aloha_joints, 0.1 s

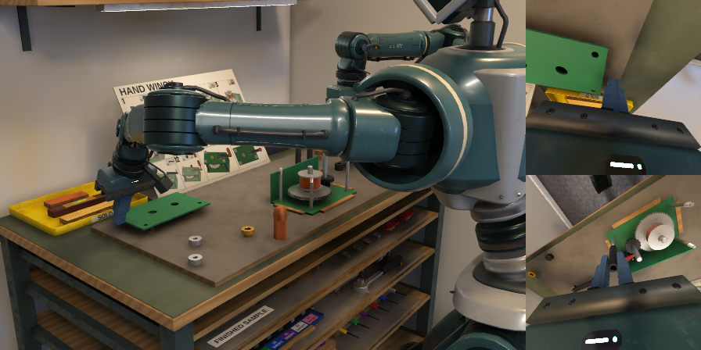R joints 105 50 -94 120 -78 92 -95, 378 -178 159, 0 -1 -100, 26 96 -1, 14. L joints 98 49 -112 81 -96 57 -145, 604 325 50, 37 1 -93, 1 100 2, 0. Torso joints 344. Base. Camera -303 941 490, 61 -72 -32, -76 -65 0
[1.702, 0.853, -1.956, 1.413, -1.671, 0.993, -2.530, 0.00, 1.835, 0.866, -1.639, 2.095, -1.356, 1.607, -1.650, 0.13, 0.344, 0.000, 0.000, 0.000]

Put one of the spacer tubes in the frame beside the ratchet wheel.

[1.702, 0.853, -1.956, 1.413, -1.671, 0.993, -2.530, 0.00, 1.827, 0.870, -1.644, 2.102, -1.366, 1.600, -1.648, 0.00, 0.344, 0.000, 0.000, 0.000]
